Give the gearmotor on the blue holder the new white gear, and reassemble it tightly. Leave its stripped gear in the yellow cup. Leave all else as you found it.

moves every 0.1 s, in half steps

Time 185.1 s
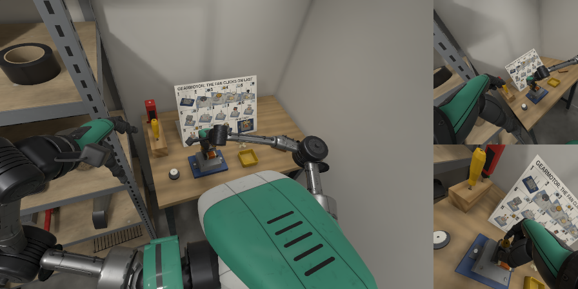C550 R505686391500600499467501594015t514528624i515573626m506544574r490540566l479540559e599643363 L462599318533592521506521402096t515512623i521394624m504394625r487393622l472396602e411636273

R480498508i501490498
R473498560
R486500562i500499500
R507504523i499502500
R525500501i499503501
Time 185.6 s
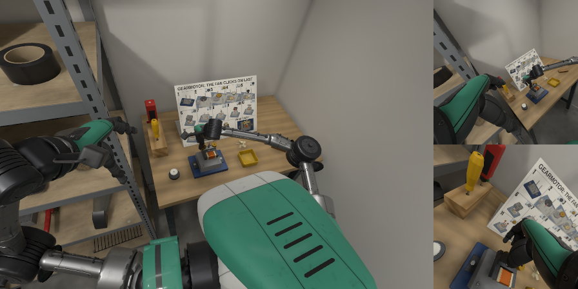C550 R502686398500600498466502594012t518526624i515564625m506544574r490540566l479540559e595644363 L462599318533592521506521402096t515512623i521394624m504394625r487393622l472396602e411636273

R535500503e530496497
R533498519t494501500
R528500528t492500500
R534500496
R545500448t485504500
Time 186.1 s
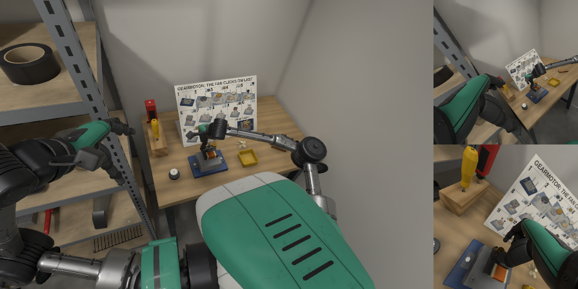C550 R506686398500600499466501594017t527523625i515566626m506544574r490540566l479540559e600643363 L461599317533592522506521402096t515512623i521394624m504394625r487393622l472396602e411636272

R532500449t484506499
R498500480
R482500501t500501500
Ri501498499
Rt503499500
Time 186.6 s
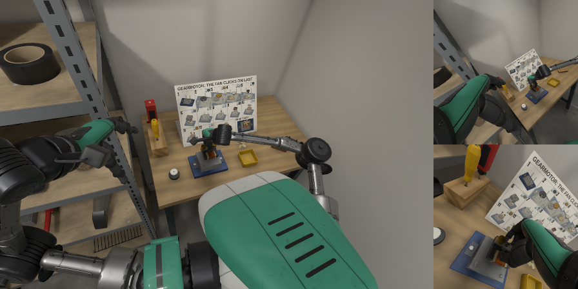C550 R510686393501600499467501595013t513528624i515568626m506544574r490540566l479540559e603644362 L463599318533592521505521402096t515512623i521394624m504394625r487393622l472396602e412636273

R493498495
hold
R481498491
R470498484i501497500e477492502
R466498474e474490502
